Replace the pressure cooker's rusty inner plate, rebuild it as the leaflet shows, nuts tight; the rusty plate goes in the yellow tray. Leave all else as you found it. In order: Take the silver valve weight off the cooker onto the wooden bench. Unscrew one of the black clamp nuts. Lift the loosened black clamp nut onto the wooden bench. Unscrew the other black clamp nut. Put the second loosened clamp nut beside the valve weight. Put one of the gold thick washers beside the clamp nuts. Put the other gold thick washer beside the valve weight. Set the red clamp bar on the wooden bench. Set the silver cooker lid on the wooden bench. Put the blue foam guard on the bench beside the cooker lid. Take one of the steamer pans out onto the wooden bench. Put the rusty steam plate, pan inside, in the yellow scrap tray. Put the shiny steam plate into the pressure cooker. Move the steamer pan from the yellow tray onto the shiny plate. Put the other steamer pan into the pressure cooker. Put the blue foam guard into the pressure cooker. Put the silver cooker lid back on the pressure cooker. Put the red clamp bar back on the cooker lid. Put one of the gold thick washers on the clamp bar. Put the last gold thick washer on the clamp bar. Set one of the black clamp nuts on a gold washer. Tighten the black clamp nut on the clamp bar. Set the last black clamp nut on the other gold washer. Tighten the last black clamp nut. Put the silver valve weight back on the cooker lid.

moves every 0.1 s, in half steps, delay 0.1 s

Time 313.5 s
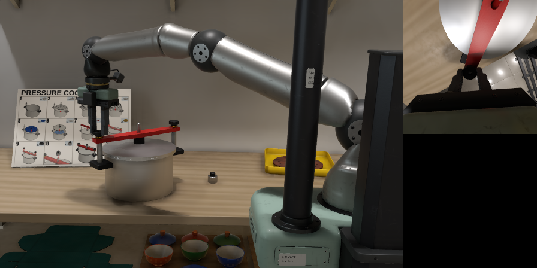C514 R427580554500600500586500450030e505517507

R500500500500568500500
R500500500500568500500
R500500500500570500500
R500500500500570500500
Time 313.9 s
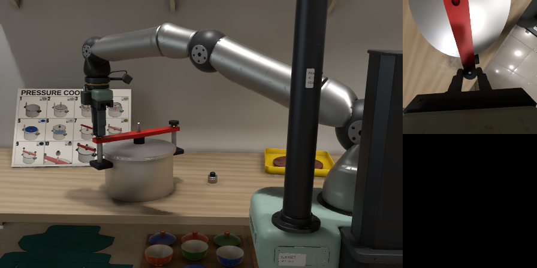C514 R427580554500600500551500414030e504517506

R500500500500566500500
R500500500500550500500
R500500500500534500500
R500500500500526500500
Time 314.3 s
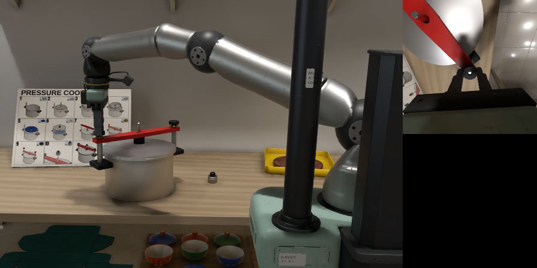C514 R427580554500600500508500400030e504518505

R500500500500526500500
R500500500500526500500
R500500500500524500500
hold
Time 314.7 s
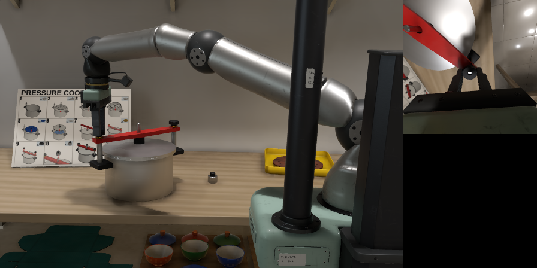C514 R427580554500600500489500401030e504518505

R500500500500506500500
hold
hold
R500500500500504500516
hold
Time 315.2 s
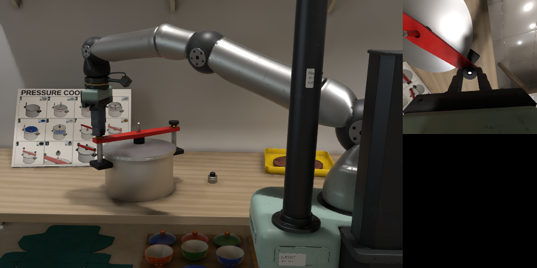C514 R427580554500600500484500401030e503518505

hold
hold
hold
hold
R503478500500490500500
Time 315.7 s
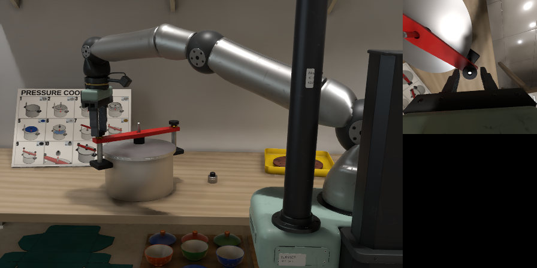C514 R427580554500600500483500402046e503518505

R508456500500476500500
R531452505500448500500
R557464509499420499500e547418500
R578476513499406499500
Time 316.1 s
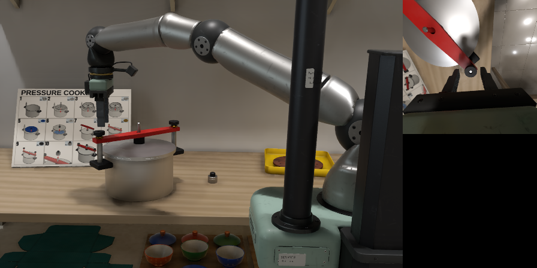C514 R432572555500600500512500401046e506512505

R590490518500402500500
R596502524500402500500
R599508526499404499500
R596516532499406499500
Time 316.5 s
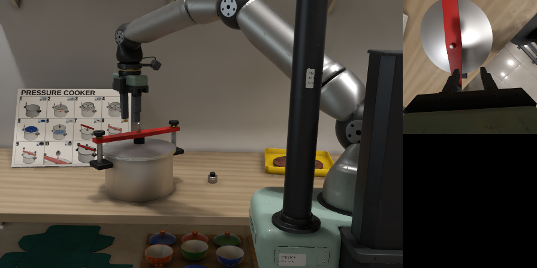C514 R452570559500600500576500435046e521493506

R593520535500408500500
R592526539500410500500
R589530542499410499500
R585536547499412499500
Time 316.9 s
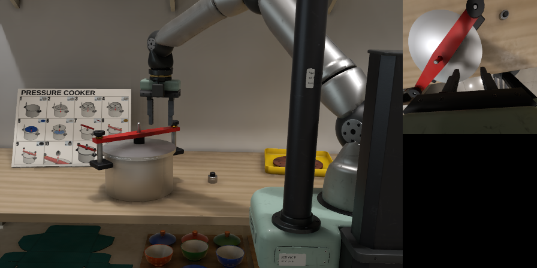C514 R473575567500600500600500499046e535484511

R582540550500414500500
R579544550500414500500
R575548551500416500500
R570554554500418500500
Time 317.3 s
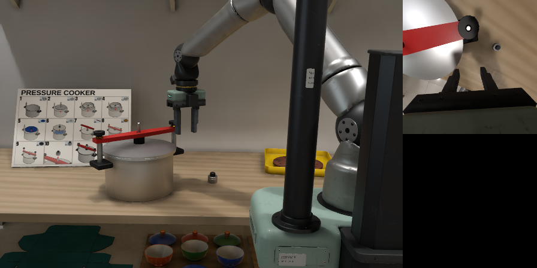C514 R491585578500600500579500561046e546484520

R566558556500418500500
R558566552500420500500
R551574548500422500500
R542582542501428499500
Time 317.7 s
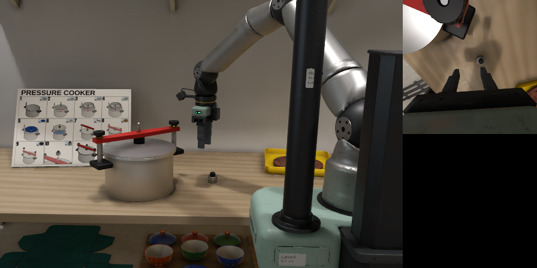C514 R504598590500600499529501596046e555490532

R534586534501436499500
R519574521501452501500
R509556508501468501500
R501530501500484500500
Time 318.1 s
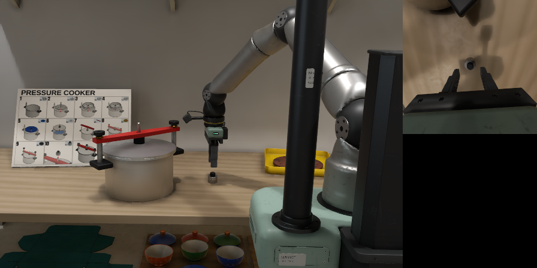C514 R510615596500600500487500599046e559502542

R500510500
hold
hold
R500518500
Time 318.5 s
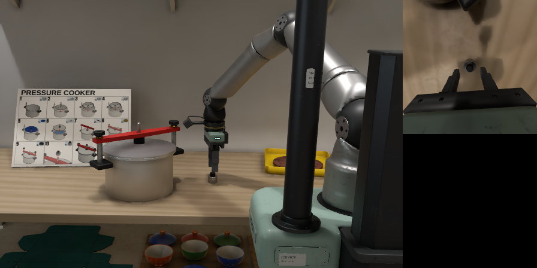C514 R511618596500600500482500598046e559504544

R500538500
R500546500
R500540500
R500526500
